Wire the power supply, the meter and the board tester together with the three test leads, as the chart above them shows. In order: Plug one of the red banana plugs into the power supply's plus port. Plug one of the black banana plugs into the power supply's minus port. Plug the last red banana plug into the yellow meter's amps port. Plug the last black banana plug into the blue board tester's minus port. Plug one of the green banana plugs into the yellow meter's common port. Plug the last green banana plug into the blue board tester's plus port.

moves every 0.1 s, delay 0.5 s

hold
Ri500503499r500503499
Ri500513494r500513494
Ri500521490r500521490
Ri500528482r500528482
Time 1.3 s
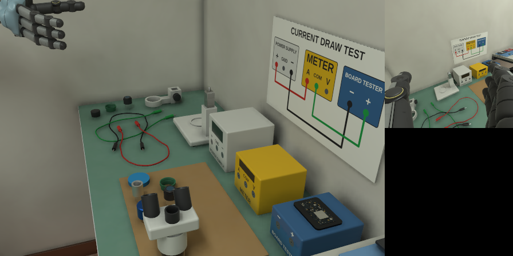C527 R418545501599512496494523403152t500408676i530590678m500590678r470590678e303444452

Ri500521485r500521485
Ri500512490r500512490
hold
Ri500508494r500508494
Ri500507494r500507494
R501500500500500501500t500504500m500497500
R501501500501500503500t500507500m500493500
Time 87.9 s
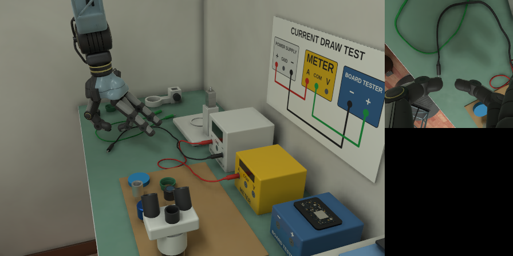C527 R442624491508600501597493475021t500476658i530625657m500521660r470625657e438458426

hold
R500505501
R500511501
R500520502500501500500
R500525503
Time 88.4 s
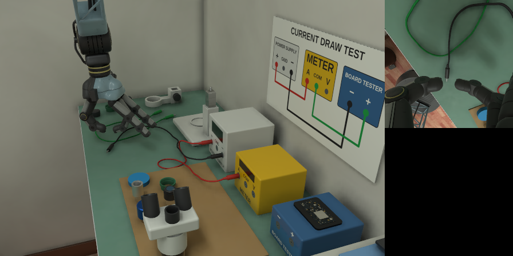C527 R438626493504600497598496480021t500476658i530625657m500521660r470625657e440463428

R500526502e503517516
R501522501e501513513
R499515500e500509509
R500509500e500505505
R500504500e500502503
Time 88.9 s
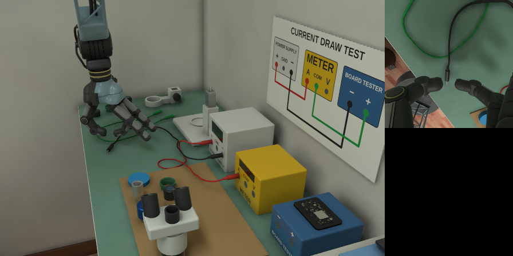C527 R438630494504600497598496479021t500476658i530625657m500521660r470625657e442466430

Rt500500501e500501502
R501503500500501500500t500498501m500499499
Rt500501500i500498502m500495498r500497502
Rt500504499i500495504m500490496r500493506
R501502500t500511496i500493506m500481490r500493506
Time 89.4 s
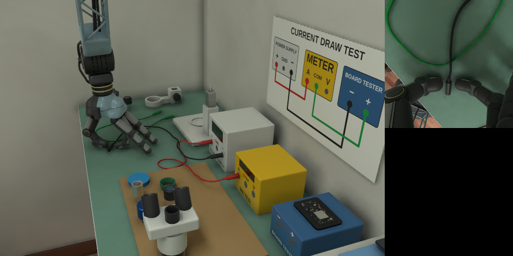C527 R438640494504600497598496479021t500477657i530625657m500521660r470625657e443473436

Rt500518492i500492507m500473483r500492506
Rt500518491i500492506m500475484r500492506
Rt500517492i500492506r500492506
Rt500517492i500492506m500475484r500492505
Rt500518491i500492506m500473482r500492505
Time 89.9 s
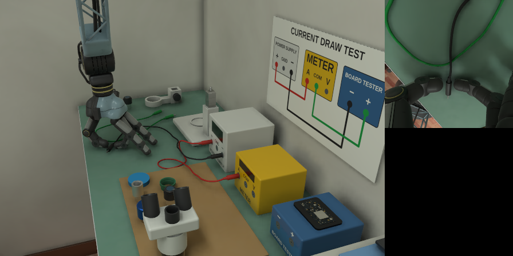C527 R438640494503600498598496478016t500478656i530623658m500517658r470622659e443473436

Ri500492505m500472481r500492505
Ri500492505m500472480r500492505
Ri500507494m500472479r500507495
Ri500513490r500518486
Ri500514488
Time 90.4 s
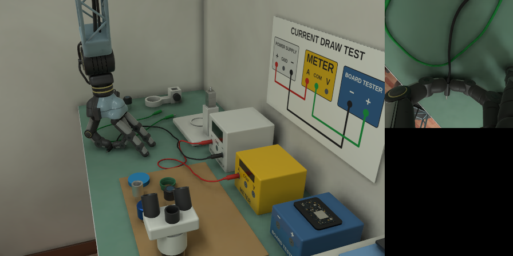C527 R439641494504600497597495478003t500484655i530616665m500511657r470614666e442473436

Ri500508494r500515487
Rr500504496
Ri500499501r500500499
Ri500499501r500497503
hold
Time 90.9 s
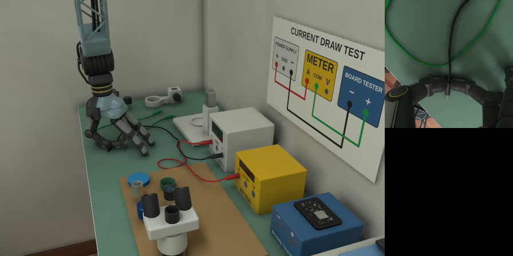C527 R439640494505600497597495478003t500485656i530618663m500511658r470617663e442473437

hold
hold
R499494500
R499486500
R500480500
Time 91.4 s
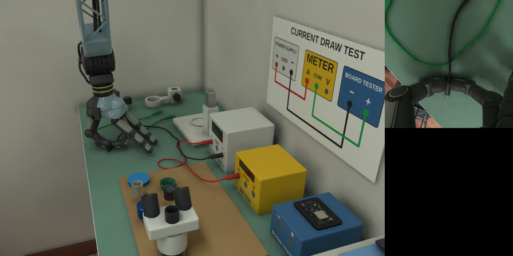C527 R439640494504600498598496478003t500485656i530624658m500511658r470628654e443473436

R500480499
R500487500
hold
R500500500
hold
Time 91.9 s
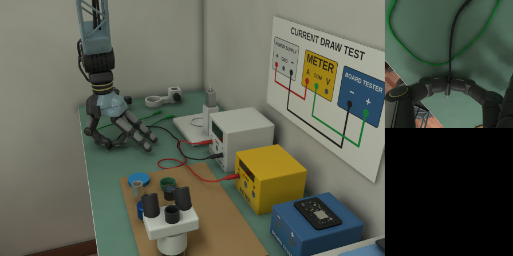C527 R438639494504600498598496478003t500485656i530625657m500511658r470626655e443471435

R500499499500499500500
R502497499501498500500
R504493497502496499500
R506487494504494498500
R509482492506490497500
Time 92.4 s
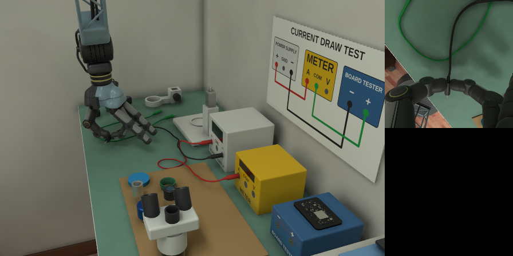C527 R438632494504600498598496478003t500485656i530625657m500511658r470626655e442468432

R513477489507486495500e488472480
R518473486508484493500
R522472483507481491500
R526475480506480490500
R527482479504481490500
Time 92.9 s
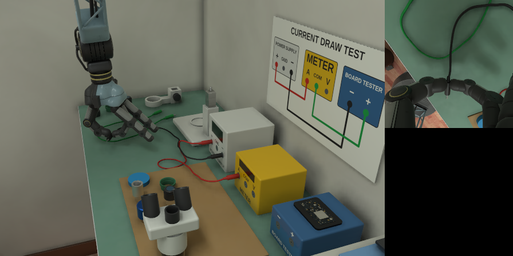C527 R440630493505600501599495484003t500485656i530625657m500511658r470626655e441465428

R526487480503483490500
R528492479501483489500e501493480
R533496476499482488500e511500473
R538499473497480487500e514504473
R539500471494480487500e510503478
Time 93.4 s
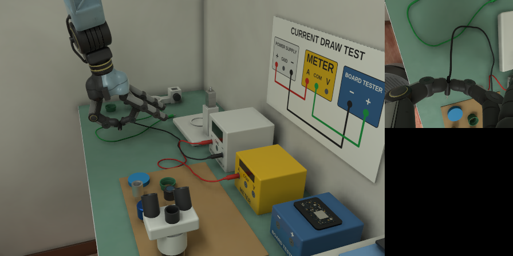C527 R450616485516597516597482513003t500485656i530625657m500511658r470626655e433449417

R538500470492480488500
R537500468491481490500
R534499466491480491500
R532499463491480493500
R531499460491480495500
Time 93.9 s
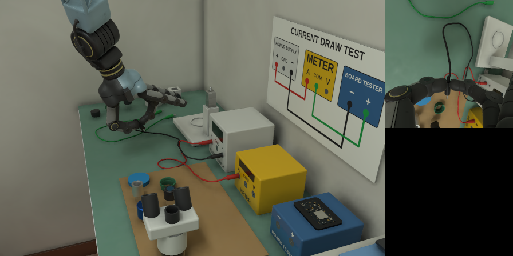C527 R464612475527593524584465541003t500485656i530625656m500511658r470626655e434445406

R529500460491480497500
R528500459493480500500
R528499458495479502500
R528500457497478505500
R527500458500478507500e515510461
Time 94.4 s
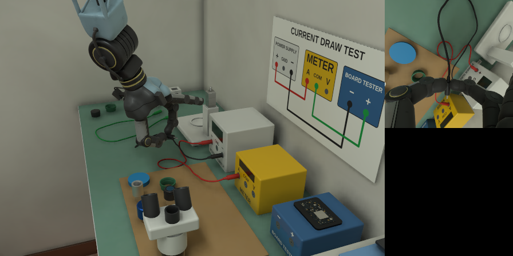C527 R485612456536591522552461576003t500485656i530625657m500511658r470626655e435445399

R527500460503478508500e518515456
R527500460507478508500e521521452
R527501461509479509500
R526501463511481509500
R525501463511483508500
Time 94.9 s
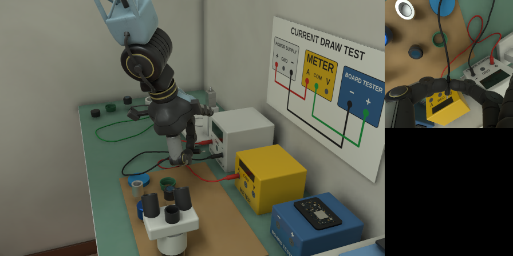C527 R500612434526593524518470594003t500485656i530625656m500511658r470626655e437445389

R525501462511486506500e518538451
R525502463509489504500
R524505464507492503500
R522509469504495502500
R518516474502498501500
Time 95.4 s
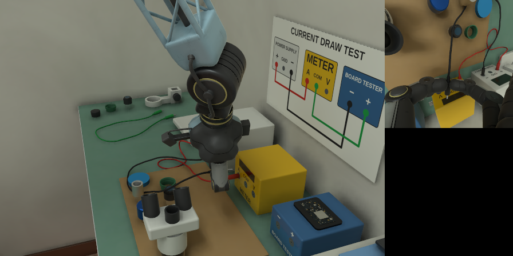C527 R513612414499591540486460591003t500485656i530625656m500511658r470626655e447456365

R514521479
R509525486
R505525492
R502524497
R501519499
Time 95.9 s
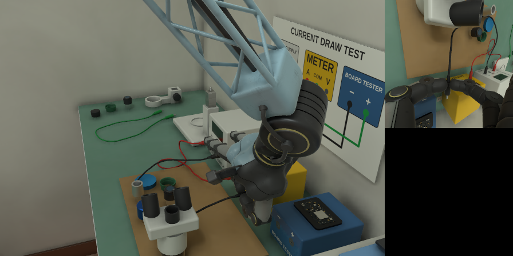C527 R525614395484584551473446580003t500485656i530625656m500511658r470626655e455474347

R500513501
R500506501
hold
hold
hold
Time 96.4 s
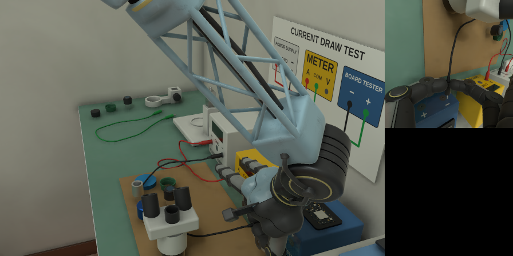C527 R529626387483584552473445579003t500485656i530625656m500511658r470626655e460486343

R501500501
R503500502
R505500503500501501500
R506499503
R507499503
R508499503
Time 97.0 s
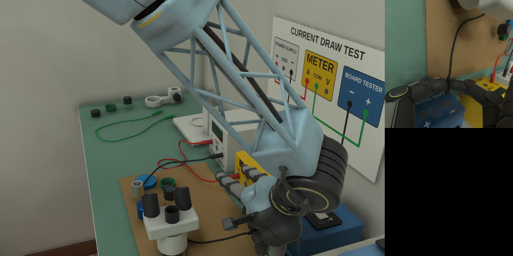C527 R529630388484584552473446579003t500485656i530625656m500511658r470626655e461488343

R509500503
R510500503
R511499503
R511499504
R512499504
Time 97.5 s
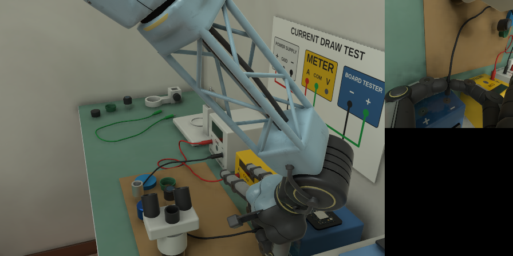C527 R531630389483584552474445580003t500485656i530625656m500511658r470626655e462490344

R510499504
R509499503
hold
R508499502500500499500
hold
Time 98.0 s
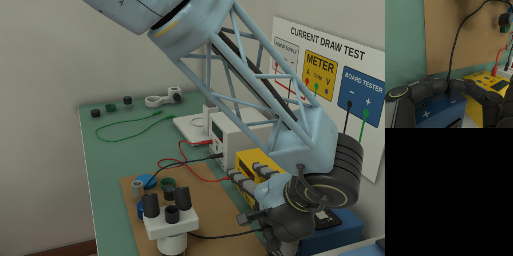C527 R536630390483584552474445580003t500485656i530625656m500511659r470626655e464493346

hold
R507499502
R505499502
R503499501
R500499500
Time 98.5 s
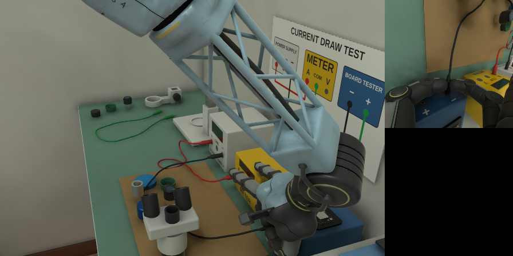C527 R536630390484584552474445580003t500485656i530625656m500511659r470626655e464493346

R499499500
R498499500
hold
R498500500
hold
hold
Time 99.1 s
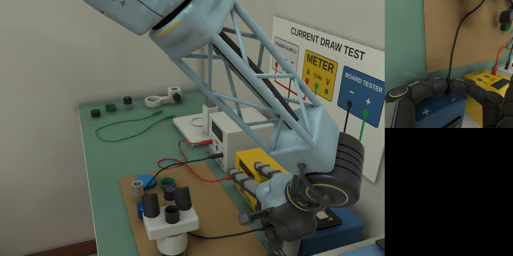C527 R536630390484584552474445580003t500485656i530625656m500511659r470626655e464493345

Rt500509495m500484490
R499499500t500499500m500499500
Rm500501500
Rt500499500
Rt500499500
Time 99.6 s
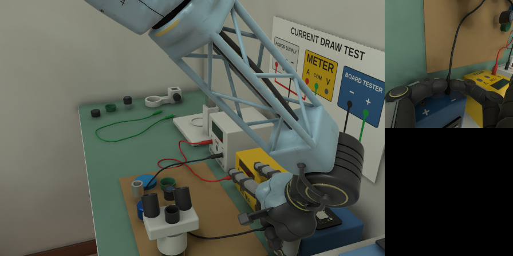C527 R536630390484584552474445580003t500485657i530625656m500511659r470626655e464493345

Rt500499500m500501500
Rt500495500m500505500
Rt500491501m500510501r500499501
Rt500492501m500508501
Rt500497501
Ri500499500m500501500r500499501
R500498499
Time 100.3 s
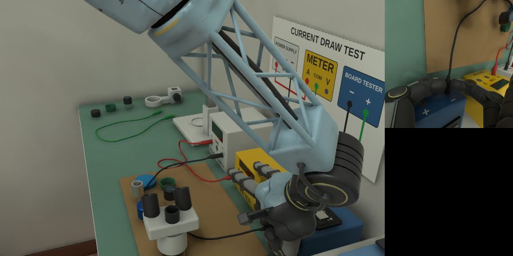C527 R536630390484584552474445580007t500483657i530625656m500513659r470626655e463492345

R500496498
R498493497499500498500
R497490498498501497500i500503497
R495486500496501494500i500503497
R494484503494502491500i500503497e487463511
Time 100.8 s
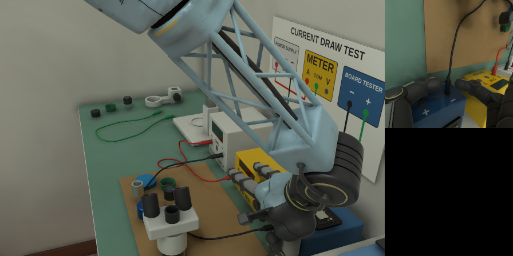C527 R536630390484584552474445580022t500476658i530625657m500521660r470626656e463492345

R492484509491502487500i500506495e483456518
R491485515489503484500
R489488522487503483500
R487490527487504482500
R485494535489503483500
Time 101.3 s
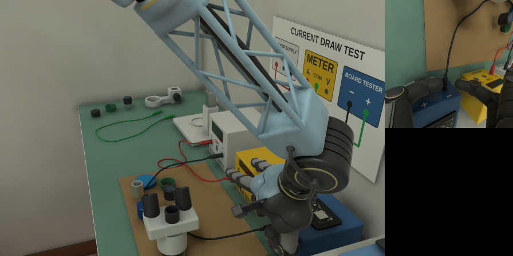C527 R535626389488586550472449582021t500477658i530619662m500521660r470625657e461486345

R483496540492502486500
R482499543495501489500
R481500546498501492500
R480500548502500494500
R480500549504499496500
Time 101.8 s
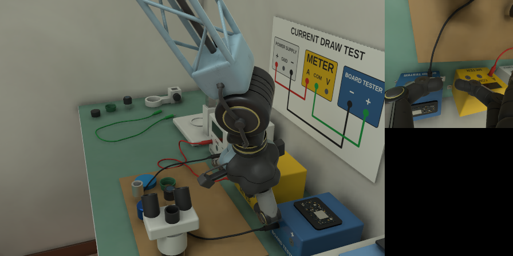C527 R530619399519594530466478592021t500477658i530624657m500521660r470625657e451463358

R480500548505498498500
R481501549505498498500
R482502547504499498500
R484503544e504505519
R486505539502499499500e504506521
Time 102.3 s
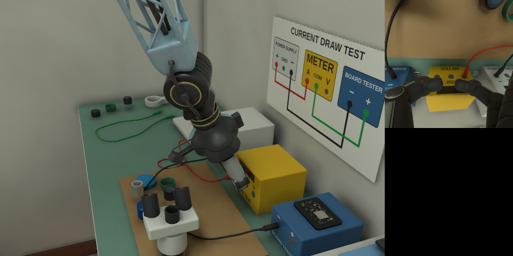C527 R521618423535590525465487593021t500477658i530624657m500521660r470625657e447456375

R489508532e503507522
R493508523e503507518
R496507516e503506513
R498506509500500500500e503505507
R500506504e503505503
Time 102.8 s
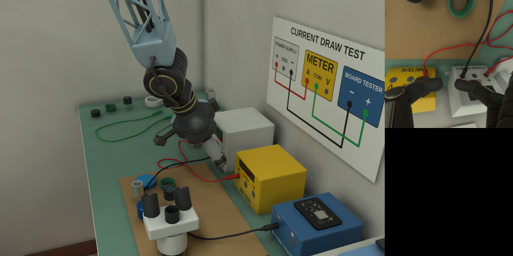C527 R512619447537588531463483591021t500477658i530624657m500521660r470625657e449457384

Re502503500
hold
hold
R501503501
R503507503
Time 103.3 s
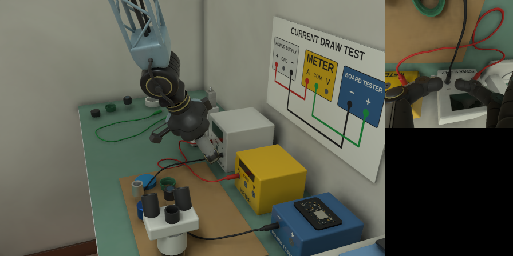C527 R509623457537587532463482591021t500477658i530624657m500521660r470625657e450460393

R505512505
R506515506
R505514505
R504510504
hold
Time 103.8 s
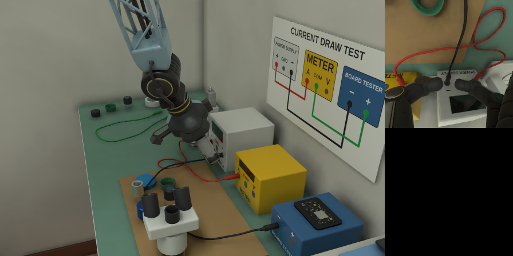C527 R509624457537587532463482591021t500477658i530624657m500521660r470625657e451461393

hold
hold
Rt500502500m500498500
Rt500505500m500495500
hold
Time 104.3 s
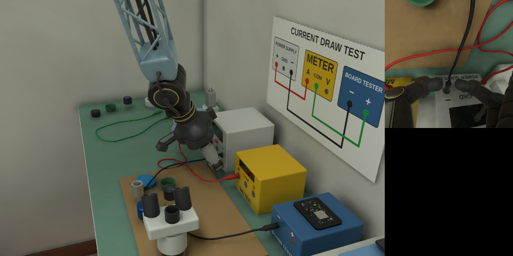C527 R512631460537587532463482591021t500477658i530624657m500521660r470625657e455467396

Rt500504500m500495500
Rt500504500m500495500
Rm500495500
Rt500504500m500495500
Rt500499500m500499500
Rt500505496i500498501m500490494r500498502
Rt500512491i500495504m500480486r500494505
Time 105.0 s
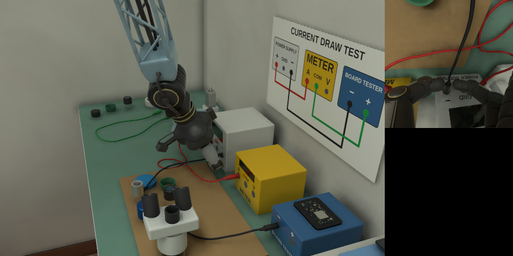C527 R512631460537587532463482591012t500481658i530624657m500516660r470625657e455468396

Rt500518488i500492507m500473480r500492507
Rt500518489i500492506m500473481r500492507
Ri500492506m500472480r500492506
Rt500519488i500492506r500492506
Rt500520487i500492505m500470478r500492505
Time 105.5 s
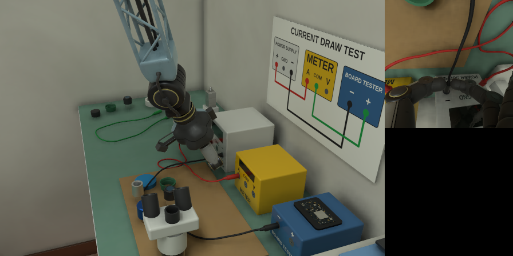C527 R512631460537587532463482591006t500483658i530624658m500512660r470625657e455468396

Ri500507494m500469477r500509493
Ri500515488r500513489
Rr500515488
hold
Rr500506494
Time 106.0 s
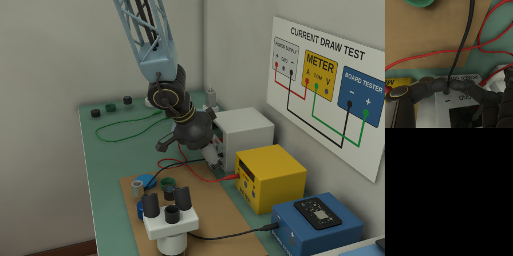C527 R512631460537587532463482591002t500485657i530613666m500510659r470613666e455468396

Rr500503497
hold
hold
hold
hold
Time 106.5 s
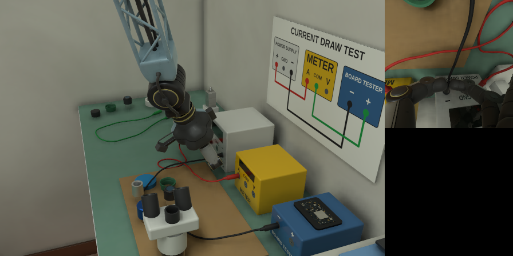C527 R512631460537587532463482591002t500485658i530626656m500510660r470623658e455468395

R503500501
R505500501
R508499502
R510499503
R512499504
R513499504
R514498504
hold
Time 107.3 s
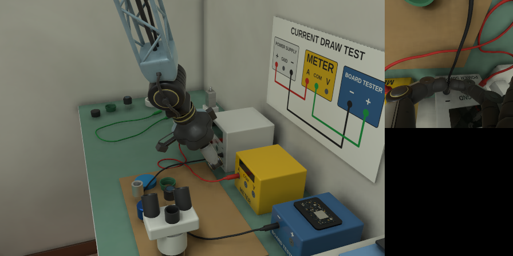C527 R512631460537587532463482591002t500485658i530626656m500510660r470623658e455468396

Rr500504497
hold
R513498504r500502498
R511498504r500501499
R509498503
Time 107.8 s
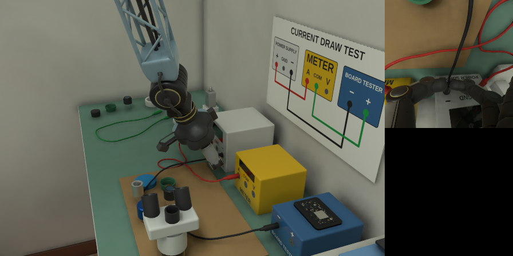C527 R513631460536588532463482591002t500485657i530626656m500511659r470623658e455468396

R505498502
R502498501
R499498500
R498499499
R498499499
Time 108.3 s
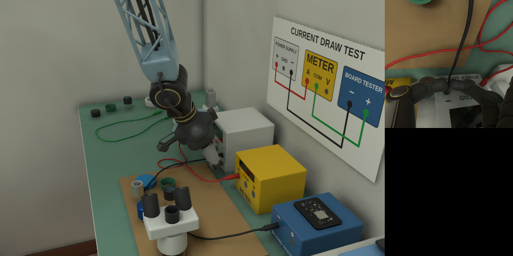C527 R513631460536587532463482591002t500485657i530626656m500511659r470626655e455468396

hold
hold
hold
hold
R499498500
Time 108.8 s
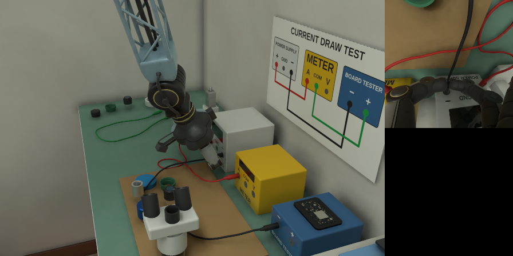C527 R512631459537587532463482591001t500485657i530626656m500509660r470626655e455468396

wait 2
R499498501t500499500i500498501m500506500r500499501
R500498501t500494500m500511500
Rt500489502i500499500m500516500
Rt500489501i500504496m500514500r500499501
Rt500493500i500505496m500505500
Rt500499499m500499500
Ri500504496
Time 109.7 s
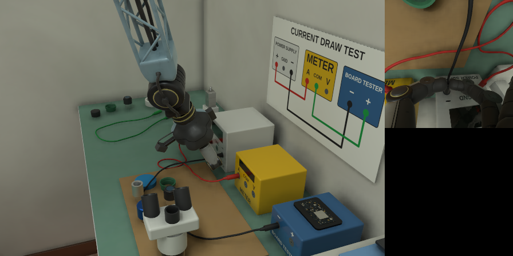C527 R512631459537587532463482591001t500485658i530626656m500509660r470626656e455467396

Ri500501499
hold
R500501500
hold
hold
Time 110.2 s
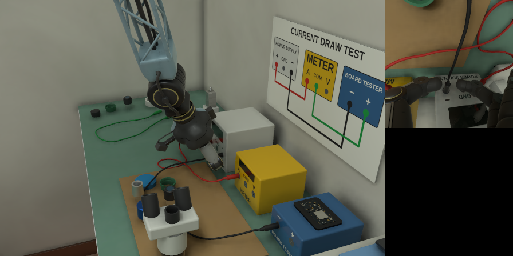C527 R512630460537587532463482591025t500475658i530622659m500524660r470625657e454467396

hold
R499497499t500497500m500503500
R497495498m500504500e498495495
R494490498499498500500e494490499
R492485499497497500500t500498500e488484508
